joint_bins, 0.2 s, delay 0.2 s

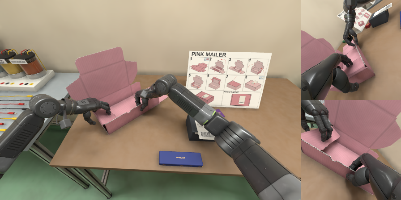R joints 59 12 -54 77 58 -66 9, 544 52 51, -12 17 -98, 73 69 3, 0, tips 16 37 123, 21 49 124, 6 48 123, -10 43 55, -22 42 50. L joints 26 50 -18 110 73 -65 -19, 464 231 72, 14 -15 -98, -66 72 -21, 61, tips 14 -9 124, 24 -84 125, 6 -85 126, -10 -40 66, -21 -39 60. Torso joints 308. Base. Head 0 42. Camera 85 0 544, 72 0 -69, 0 -100 0

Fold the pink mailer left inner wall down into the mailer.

128 128 128 128 128 128 128 0 128 128 128 128 128 128 128 128 128 128 128 128 128 128 128 128 128 128 127 128 128 127 160 128 128 128 128 128 128 128 128 127 128 128 128 128 128 128 128 128 128 128 128 128
